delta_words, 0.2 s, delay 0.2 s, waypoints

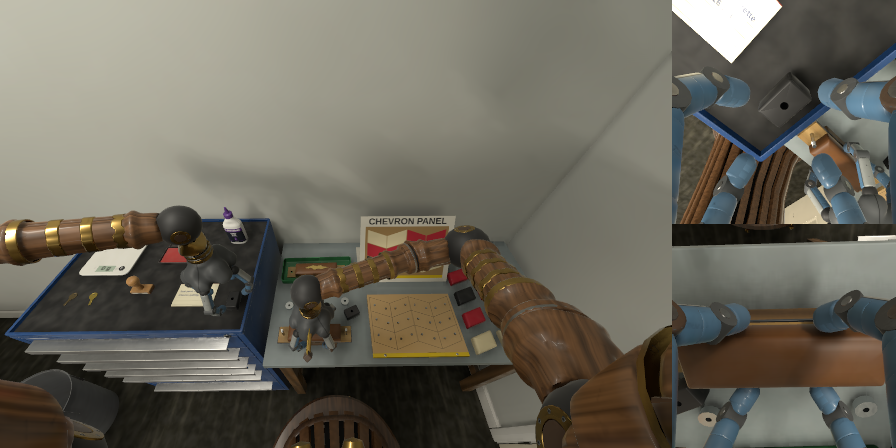R -69 824 277, 0 100 0, -70 0 72, 81, tips 0 -51 178, 48 -3 177, -2 50 178, -50 4 177. L -319 644 333, 1 100 0, -2 0 100, 83, tips 0 51 179, 51 0 178, 0 -51 179, -51 0 179. Base. Camera 886, 0 73 68, 100 0 0

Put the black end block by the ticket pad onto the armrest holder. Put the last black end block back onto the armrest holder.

R up 10 ccw 1 open 6t500498501i504502502m501502501r496497501 L right 0 tipaway 0 close 1t500500500i499501500m500500500r500500500 B501500500
